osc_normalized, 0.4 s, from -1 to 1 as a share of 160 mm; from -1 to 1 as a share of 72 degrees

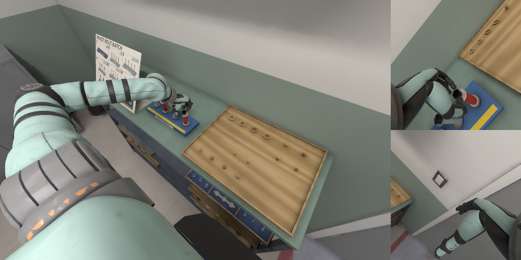R 406 -351 507, 0 0 -100, 100 0 0, 81, tips 13 -10 103, 18 89 104, 3 90 105. L 428 427 94, -2 -1 -100, -99 10 2, 13, tips 14 -21 91, 14 -57 91, 5 -37 62. Base. Head 40 47. Camera 98 51 581, 45 44 -77, 64 -76 -6

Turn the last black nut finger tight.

[-0.003, 0.002, 0.001, 0.000, 0.000, 0.000, -1.00, 0.000, 0.000, 0.000, 0.000, 0.000, 0.000, 0.000, 0.000, 0.000, -0.003, 0.009, 0.006, 0.004, -0.008, 0.424, 0.68, 0.000, 0.000, 0.000, 0.000, 0.000, 0.000, 0.000, 0.000, 0.000, 0.000, 0.000, 0.000, 0.000, 0.000]
